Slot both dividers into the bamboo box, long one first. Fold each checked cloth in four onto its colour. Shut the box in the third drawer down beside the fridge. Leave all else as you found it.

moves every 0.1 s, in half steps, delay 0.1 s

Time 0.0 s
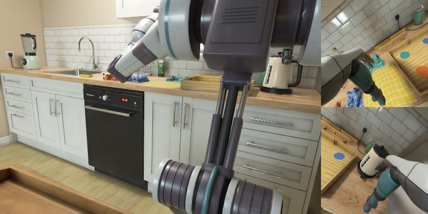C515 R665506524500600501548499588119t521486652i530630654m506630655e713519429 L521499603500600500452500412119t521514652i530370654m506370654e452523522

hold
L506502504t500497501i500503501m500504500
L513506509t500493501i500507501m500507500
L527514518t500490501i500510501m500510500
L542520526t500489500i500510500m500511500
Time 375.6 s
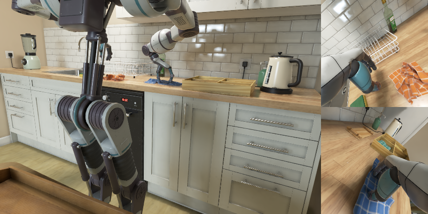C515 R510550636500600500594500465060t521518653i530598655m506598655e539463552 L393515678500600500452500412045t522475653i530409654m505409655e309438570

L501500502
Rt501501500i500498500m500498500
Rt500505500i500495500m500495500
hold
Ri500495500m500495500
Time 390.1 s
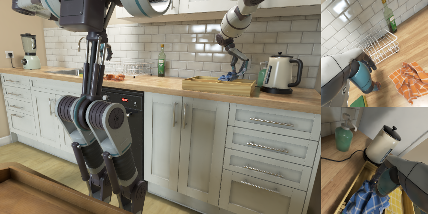C515 R629531590495600502588505452000t522540653i531559654m506559653e601431496 L394515678500600500452500412045t522475653i530409654m505409655e308438570

hold
hold
hold
hold
R504502498
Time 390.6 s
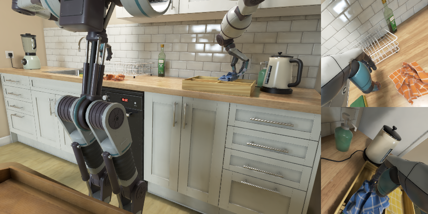C515 R629531590496600502588505452000t522540653i531559654m506559653e601431496 L394515678500600500452500412045t522475653i530409654m505409655e308438570

R507504496
R513508495
R519510493
R520514492
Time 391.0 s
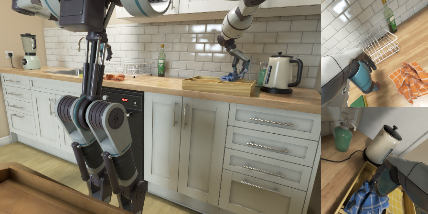C515 R631532590496600502588505452000t522540653i531559654m506559653e601432496 L393515678500600500452500412045t522475653i530409654m505409655e308438570

R523514493
R523512493e506520490
R524510490e507522487
R523510488499500498500e505516488
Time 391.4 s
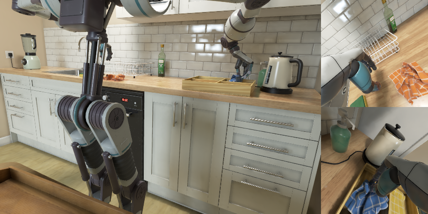C515 R636535588495600502588505452000t522540653i531559654m506559653e602434494 L394515678500600500452500412045t522475653i530409654m505409655e309438570

R524506490
R524508490
R522506491501500497500
R517504494
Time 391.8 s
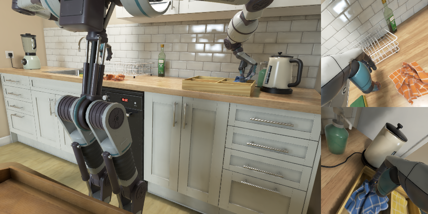C515 R642537585497600502588504452000t522540653i531559654m506559653e603437492 L394515678500600500452500412045t522475653i530409654m505409655e309438570

R509504495
R504502498
hold
hold
hold
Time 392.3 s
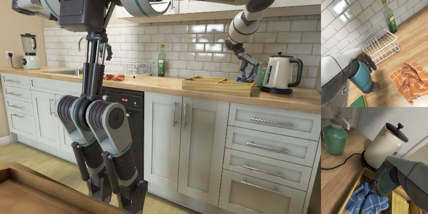C515 R644537585497600502588503452000t522540653i531559654m506559653e604438492 L394515678500600500452500412045t522475653i530409654m505409655e309438570

R498502501
R496506502
R493512504498500501500
R489516505
R488518506
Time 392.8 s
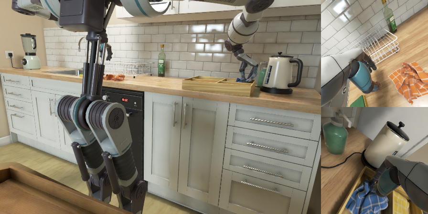C515 R642539586497600501588503452000t522540653i531559654m506559653e603439493 L394515678500600500452500412045t522475653i530409654m505409655e309438570

R489518505
R493514504
R496510502
hold
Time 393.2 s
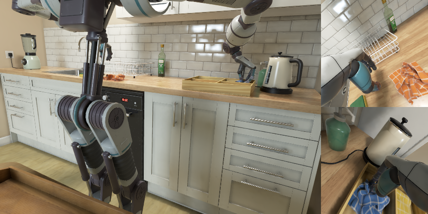C515 R640542586497600501588503452000t522540653i531559654m506559653e602441494 L394515678500600500452500412045t522475653i530409654m505409655e309438570

hold
hold
R498498501t503528491i498483492
Rt502520494i499492496m500500498
R498496501t500506498i499509500m500512500
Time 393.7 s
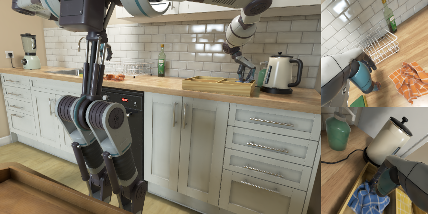C515 R640542587497600501588503452000t522540653i530560654m506560654e602441494 L394515678500600500452500412045t522475653i530409654m505409655e309438570

R500496500t500495500i500519501m500521501
R500496500t500491501i499521501m500518501
R498496501i500516500m500513501
Ri500506499m500504500
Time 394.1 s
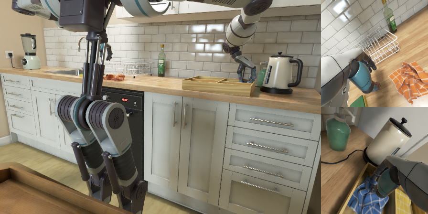C515 R640542587497600501588503452024t522536653i530580655m506580654e602441494 L394515678500600500452500412045t522475653i530409654m505409655e309438570

R498496501t500499500i500501500
R500496500e499492503
R500494500
R502490499i500499500
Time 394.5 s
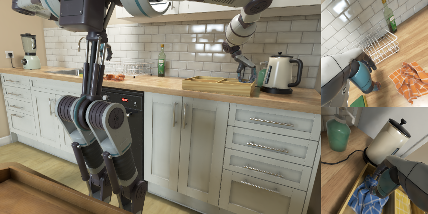C515 R640541587497600501588503452029t522534653i530583655m506582654e602440494 L394515678500600500452500412045t522475653i530409654m505409655e309438570

R504486498
R505480497
R507476496
R505472497
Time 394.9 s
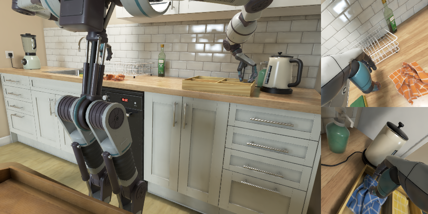C515 R641537586497600501588503452028t522534653i530582655m506582654e603438493 L394515678500600500452500412045t522475653i530409654m505409655e308438570

R501468497
R490458498499500498500e501472493
R480448501498500496500
R472440503498500496500
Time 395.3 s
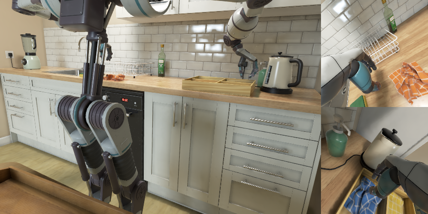C515 R640529586498600501588502452028t522534653i530582655m506582654e603434491 L394515678500600500452500412045t522475653i530409654m505409655e309438570

R472444503496500497500
R483464502
hold
hold
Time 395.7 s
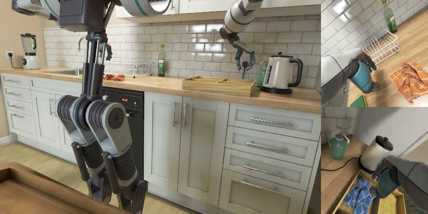C515 R635519586500600500588500452028t522534653i530582655m506582654e603428490 L393515678500600500452500412045t522475653i530409654m505409655e309438570

R503500501500500500500
hold
R497500499500496500500
R494502501500490500500
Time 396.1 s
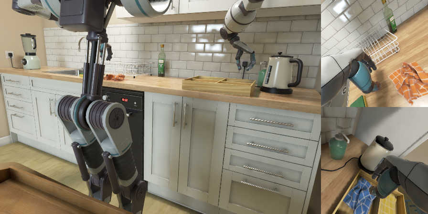C515 R635520586500600500588500452028t522534653i530582655m506582654e603428490 L394515678500600500452500412045t522475653i530409654m505409655e309438570

R492504502500482500500e503492489
R488506504500476500500e505490484
R487506505500472500500e508492480
R485506506500470500500
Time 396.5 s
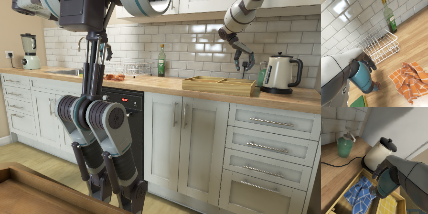C515 R633521587500600499594500466028t522534653i530582655m506582654e604427488 L394515678500600500452500412045t522475653i530409654m505409655e309438570

R486504507500468500500
R485504506501470502500
R486508503501470502500
R487506505501468502500
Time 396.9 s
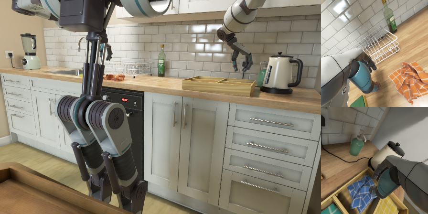C515 R630522588500600499599500488028t522534653i530582655m506582654e606427484 L393515678500600500452500412045t522475653i530409654m505409655e308438570

R487506505503470501500e506494477
R485506506502470499500
R483504506500470500500
R487508505501470502500
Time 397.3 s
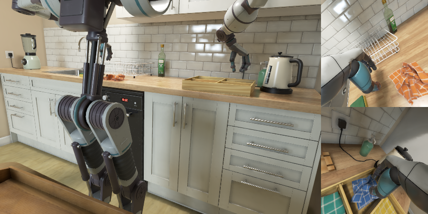C515 R626523589501600499599499515028t522534653i530582655m506582654e608426478 L393515678500600500452500412045t522475653i530409654m505409655e309438570

R487506505501470502500
R487506505501468502500
R487508505503468501500
R488510504502470499500e511524469
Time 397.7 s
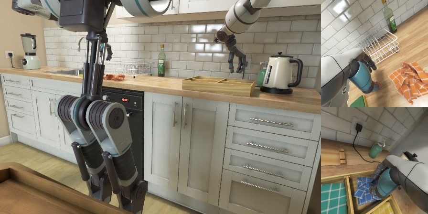C515 R624525590500600500593500538028t522534653i530582655m506582654e609427473 L394515678500600500452500412045t522475653i530409654m505409655e309438570

R488512504500470500500e510526472
R490518503501470502500e508518476
R491514505503470501500e504508478
R490518503503470501500e503508480
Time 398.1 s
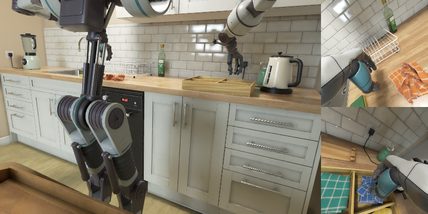C515 R621527592501600500583500555028t522534653i530582655m506582654e611431469 L394515679500600500452500412045t522475653i530409654m505409655e308438570

R489520501501470502500
R492522502500468500500
R493520504502468499500
R492520502503470501500
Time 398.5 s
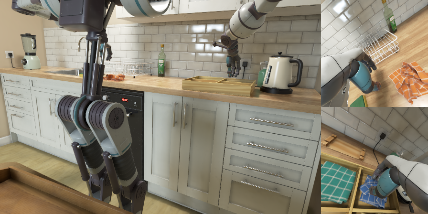C515 R619531592501600500568499573028t522534653i530582655m506582654e611433466 L393515678500600500452500412045t522475653i530409654m505409655e309438570

R492520502501472502500
R494518501501474502500e501500497
R494512501501480502500
R496508502500488500500
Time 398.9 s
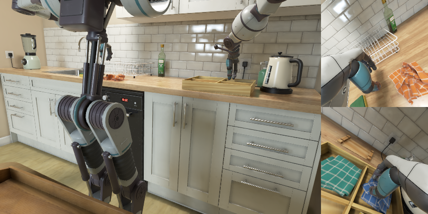C515 R617535592501600501550499586028t522534653i530582655m506582654e612434464 L394515678500600500452500412045t522475653i530409654m505409655e309438570

R498504501500494500500
hold
R500500500
hold
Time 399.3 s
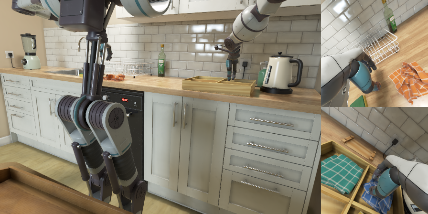C515 R617536593501600501548499588028t522534653i530582655m506582654e612434464 L394515678500600500452500412045t522475653i530409654m505409655e309438570

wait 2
R500502500t500497500i500504500m500504500
R500504500t500493500i500507500m500507500
R501506497t500492500i500508500m500508500
R501510497
R502512499
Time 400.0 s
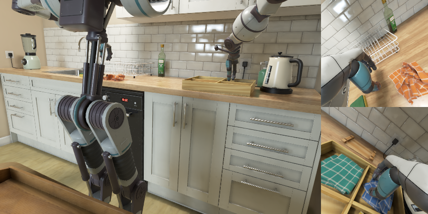C515 R617537592501600501548499588043t521527653i530590655m506590654e612435464 L394515678500600500452500412045t522475653i530409654m505409655e309438570

R502512499
R502512499
R500512500
R500512500
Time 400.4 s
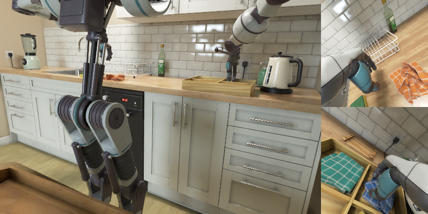C515 R617539592501600501548499588045t521525653i530591655m506591654e612436464 L394515678500600500452500412045t522475653i530409654m505409655e309438570

R500512500
R500514500
R500512500
R500512500
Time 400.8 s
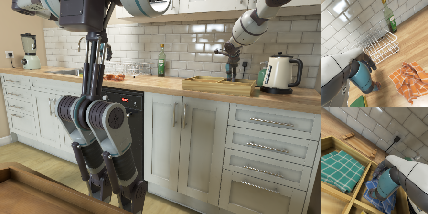C515 R617542592501600501548499588045t521525653i530591655m506591654e612437465 L394515678500600500452500412045t522475653i530409654m505409655e309438570

R500512500
R500514500
R500512500
R499512498
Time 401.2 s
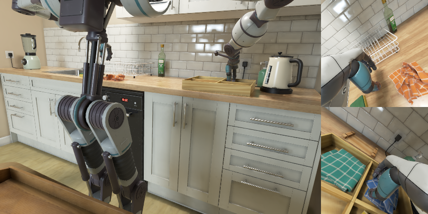C515 R617545592501600501548499588045t521525653i530591655m506591654e612439465 L394515678500600500452500412045t522475653i530409654m505409655e309438570

R500512500
R500508500
R500504500e500496504
hold
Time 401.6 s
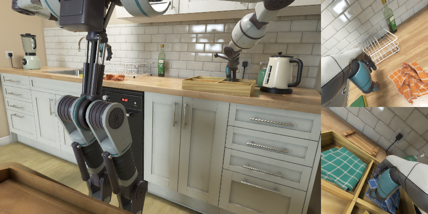C515 R617547592501600501548499588045t521525653i530591655m506591654e612440466 L394515678500600500452500412045t522475653i530409654m505409655e309438570

hold
hold
hold
hold
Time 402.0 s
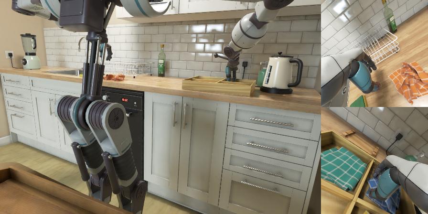C515 R617547592501600501548499588045t521525653i530591655m506591654e612439466 L394515678500600500452500412045t522475653i530409654m505409655e308438570

hold
Rt500503500i500498500m500499500
R499500498t500506500i500494500m500495500
R498500496
R497500495t500505500i500494500m500495500
Rt500504500i500494500m500495500
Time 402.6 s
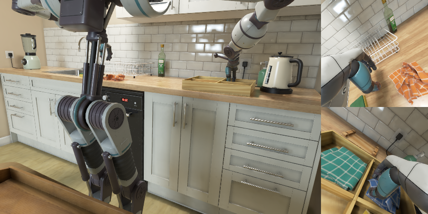C515 R617547592501600501548499588035t522531653i530586655m506586654e612439466 L394515678500600500452500412045t522475653i530409654m505409655e308438570

R498502496i500494500m500495500
R498502496t500504500i500494500m500495500
R498500496t500504500i500494500m500495500
R498500496t500504500i500494500m500495500
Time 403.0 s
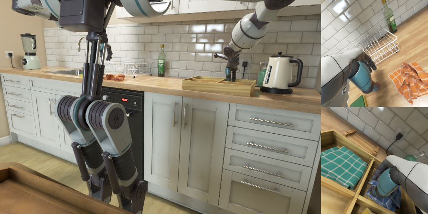C515 R617547591501600501548499588024t522535653i530578655m506581654e612440465 L394515678500600500452500412045t522475653i530409654m505409655e308438570

R498500496t500504500i500494500m500495500
R498500496t500504500i500494500m500495500
R498500496t500505500i500493500m500495500
R498500496t499505500i500493500m500495500
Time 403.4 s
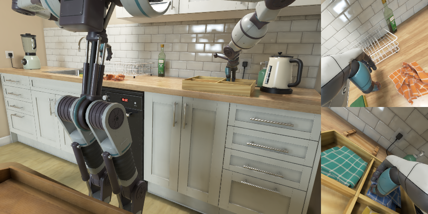C515 R616547590501600501548499588013t522539653i530571655m506575655e612440464 L394515678500600500452500412045t522475653i530409654m505409655e308438570

R498500496t499505500i500493499m500495500
R498502496t499505500i500492499m500495500
R498502496t500506500m500494500
R498502496t500507499m500494499
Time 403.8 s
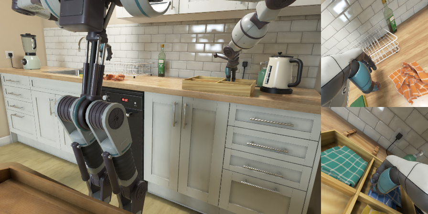C515 R616547590501600501548499588004t521542654i530564655m506570655e612440464 L393515678500600500452500412045t522475653i530409654m505409655e308438570

R498502496t500503499m500493499
Rt500510497i500495498m500496498
Rt501521494i499488496m501494497
Rt503531489i499482492m501491495
